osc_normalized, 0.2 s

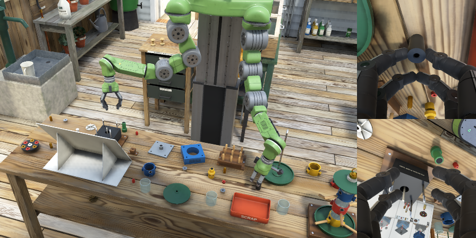R 262 -529 170, 19 9 -98, -45 89 -1, 45, tips 18 -30 147, 18 30 147, -18 30 147, -18 -30 147. L 490 324 48, -5 -19 -98, 97 -26 0, 18, tips 18 17 146, 18 -17 146, -18 -6 142, -18 6 142. Base. Camera 1758 276 1270, -79 -22 -58, -27 96 1

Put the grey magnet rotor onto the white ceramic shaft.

[0.000, 0.000, 0.000, 0.000, 0.000, 0.000, 0.29, 0.000, 0.000, 0.000, 0.000, 0.000, 0.000, 0.000, 0.000, 0.000, 0.000, 0.000, 0.000, -0.001, -0.001, 0.012, 0.000, 0.000, 0.000, 0.95, 0.000, -0.007, 0.002, 0.000, 0.014, -0.006, 0.000, 0.000, 0.000, 0.000, 0.000, 0.000, 0.000, 0.000, 0.000]
